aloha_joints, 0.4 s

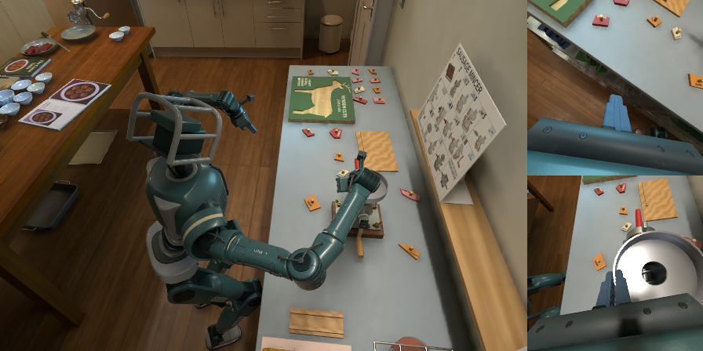R joints 115 54 -99 85 -53 73 -40, 534 -214 248, 22 58 -79, 94 -34 1, 4. L joints 91 82 -67 136 -94 86 47, 389 291 180, 49 -7 -87, -13 -99 0, 0. Torso joints 305. Base. Camera 3 -812 1118, 24 64 -73, 91 -40 -5
[1.588, 1.425, -1.168, 2.367, -1.645, 1.501, 0.813, 0.00, 2.006, 0.948, -1.724, 1.485, -0.920, 1.266, -0.700, 0.04, 0.305, 0.000, 0.000, 0.000]

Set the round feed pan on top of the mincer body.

[1.588, 1.424, -1.168, 2.367, -1.645, 1.502, 0.813, 0.00, 2.002, 0.946, -1.724, 1.480, -0.916, 1.271, -0.700, 0.24, 0.305, 0.000, 0.000, 0.000]
